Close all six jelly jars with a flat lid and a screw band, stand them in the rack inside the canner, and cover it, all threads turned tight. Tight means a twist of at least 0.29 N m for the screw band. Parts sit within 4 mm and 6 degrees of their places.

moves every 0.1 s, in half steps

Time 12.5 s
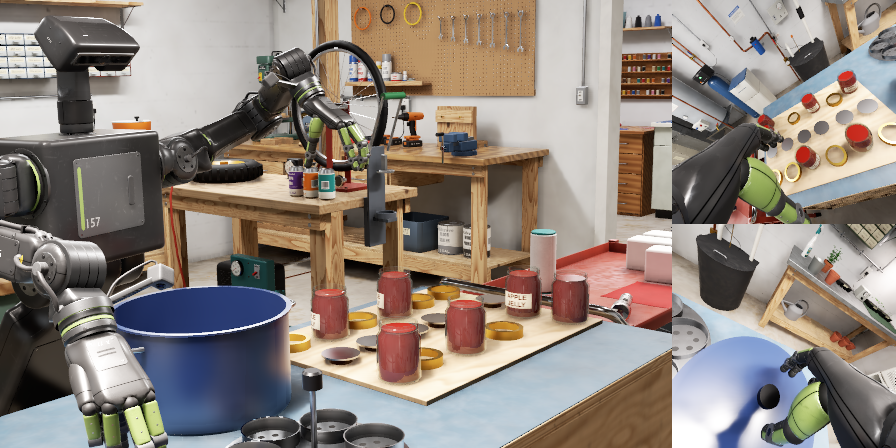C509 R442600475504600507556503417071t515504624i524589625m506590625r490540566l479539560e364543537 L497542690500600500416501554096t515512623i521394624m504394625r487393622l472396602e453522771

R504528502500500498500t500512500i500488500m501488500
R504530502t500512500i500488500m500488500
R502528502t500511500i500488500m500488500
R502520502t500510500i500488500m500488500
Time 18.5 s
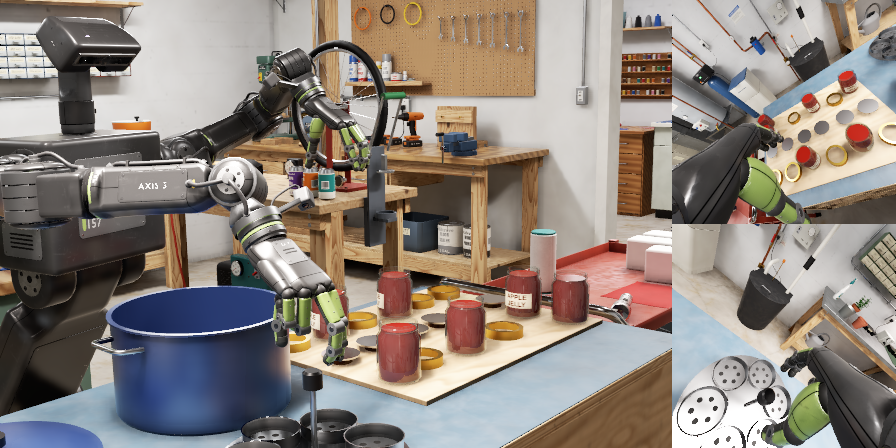C509 R489582516499600501573501431076t515501624i524592625m506592626r490540566l479539560e395536549 L497542690500600500416500554096t515512623i521394624m504394625r487393622l472396602e453522771

hold
R496498498
hold
hold
hold
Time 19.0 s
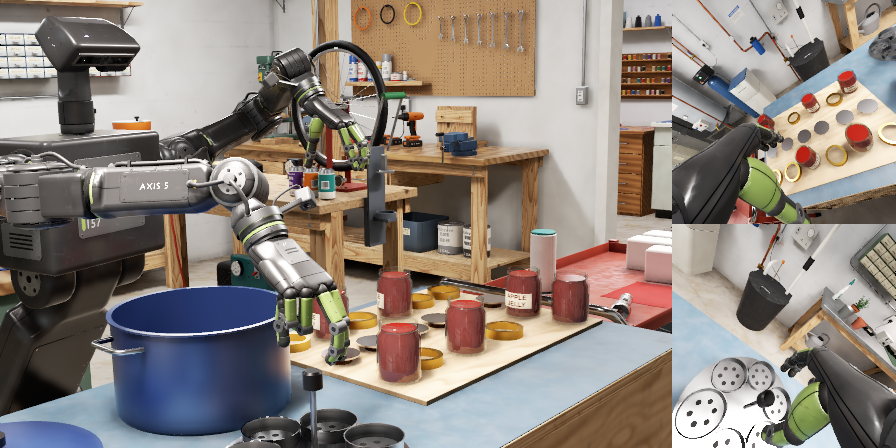C509 R489582516500600501572500431076t515501624i524592625m506592626r490540566l479539560e396536550 L497542690500600500416500554096t515512623i521394624m504394625r487393622l472396602e453522771

hold
hold
R494498498
hold
hold
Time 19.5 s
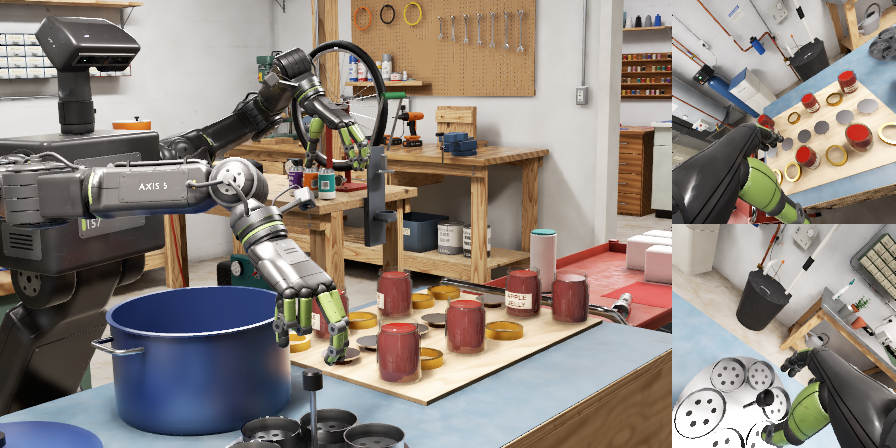C509 R488582516500600500572500431076t515501624i524592625m506592626r490540566l479539560e395536549 L497542690500600500416500554096t515512623i521394624m504394625r487393622l472396602e453522771

hold
R498506500t500513500i500488500m500488500
R498514500
R500522502500498500500t500512500i500488500m500488500
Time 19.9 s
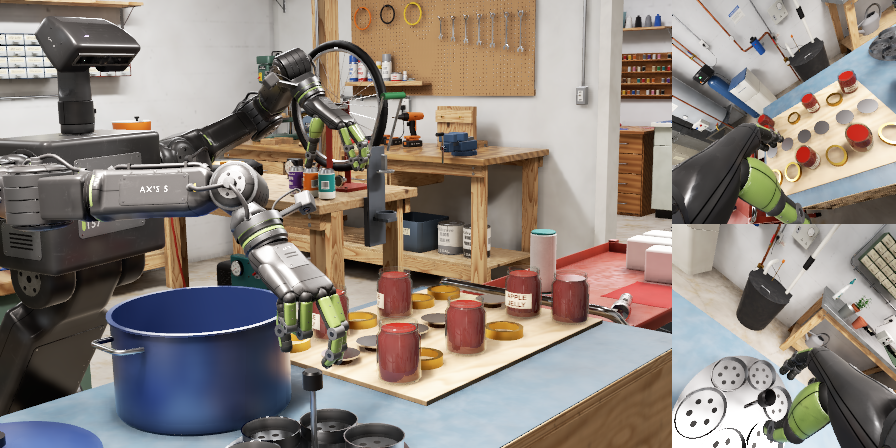C509 R489583516500600501572501431059t515510624i524583625m506584626r490540566l479539560e395537549 L497542690500600500416501554096t515512623i521394624m504394625r487393622l472396602e453522771

R500530502t500511500i500488500m500488500
R500536502t500510500i500488500m500487500e504510504
R500534500t500509500i500488500m500487500e504512504
R498524500t500509500i500488500m500487500e504514502
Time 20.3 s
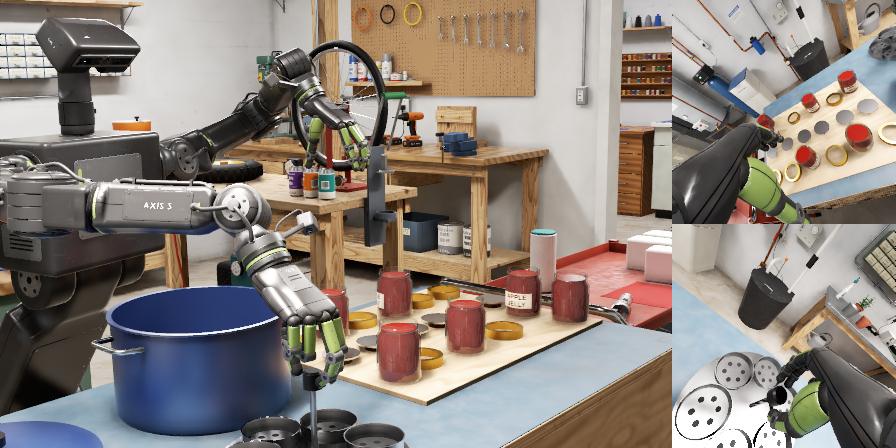C509 R489591516500600500573501432033t515521624i524570625m506569626r490540566l479539560e396539550 L497542690500600500416500554096t515512623i521394624m504394625r487393622l472396602e453522771

R498516502t500510500i500495500m500494499
R498508500498500500500t500510500i500494500m500495499
Rt500502499i500498499
Rt502515494i499492497m499491496r500501498l500501498
